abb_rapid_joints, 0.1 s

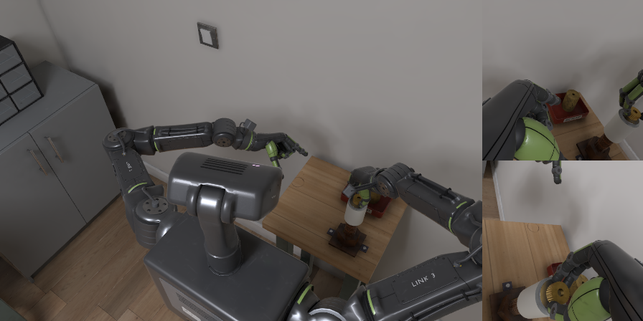R joints 133 39 -137 115 103 -28 18, 461 -111 229, 1 0 -100, 68 73 0, 22, tips 15 26 124, 24 63 125, 6 64 125, -10 42 56, -22 42 51. L joints 75 65 -74 122 82 -34 69, 452 91 263, -10 -78 -61, -99 13 0, 70, tips 15 12 123, 15 -102 125, 6 -44 74, -10 -40 66, -22 -39 60. Torso joints 443. Base. Camera -241 -273 1146, 52 42 -74, 57 -82 -7
T_ROB_R: MoveAbsJ [133.5,39.5,-136.7,115.3,102.5,-28.1,18.2], vmax, fine, tool0;
T_ROB_R: g_MoveTo 22.1;
T_ROB_R: Set_thumb [14.7,26.3,124.3];
T_ROB_R: Set_index [24.0,62.8,124.9];
T_ROB_R: Set_middle [6.2,64.2,125.0];
T_ROB_R: Set_ring [-10.0,42.4,55.8];
T_ROB_R: Set_little [-21.8,41.7,50.7];
T_ROB_L: MoveAbsJ [75.1,64.8,-74.5,122.2,81.7,-34.2,69.4], vmax, fine, tool0;
T_ROB_L: g_MoveTo 70.3;
T_ROB_L: Set_thumb [15.2,12.4,122.9];
T_ROB_L: Set_index [15.3,-102.1,124.9];
T_ROB_L: Set_middle [6.1,-43.8,73.8];
T_ROB_L: Set_ring [-9.6,-39.8,66.2];
T_ROB_L: Set_little [-21.7,-39.1,59.6];
Set_torso [442.7];
Set_base [0.0,0.0,0.0];

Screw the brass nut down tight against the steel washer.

T_ROB_R: MoveAbsJ [136.2,36.4,-138.5,119.4,84.1,-31.0,50.5], vmax, fine, tool0;
T_ROB_R: g_MoveTo 7.2;
T_ROB_R: Set_thumb [16.8,39.7,121.2];
T_ROB_R: Set_index [22.9,56.4,122.9];
T_ROB_R: Set_middle [6.0,57.2,122.1];
T_ROB_R: Set_ring [-10.2,42.8,55.4];
T_ROB_R: Set_little [-21.4,41.7,50.5];
T_ROB_L: MoveAbsJ [75.1,64.8,-74.5,122.2,81.5,-34.2,69.5], vmax, fine, tool0;
T_ROB_L: g_MoveTo 70.8;
T_ROB_L: Set_thumb [15.9,11.9,123.1];
T_ROB_L: Set_index [15.0,-105.5,123.6];
T_ROB_L: Set_middle [6.1,-43.8,73.9];
T_ROB_L: Set_ring [-9.7,-39.5,65.8];
T_ROB_L: Set_little [-21.6,-39.3,59.6];
Set_base [0.0,0.1,0.0];
